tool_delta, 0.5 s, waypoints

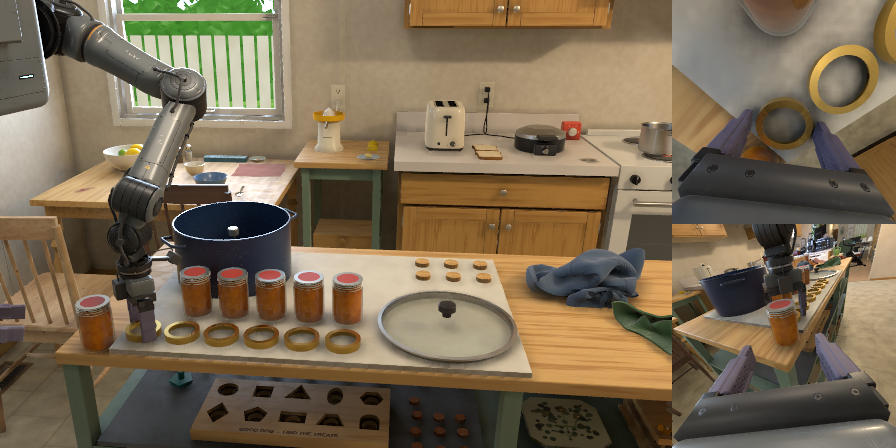R -624 579 1030, 89 21 41, 42 0 -91, 84. L -411 635 1112, 1 100 0, 53 0 -84, 85. Base. Camera 665, 0 34 94, 100 0 0

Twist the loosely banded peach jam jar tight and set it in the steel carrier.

R500500502 L500500499500500500478 B500500500
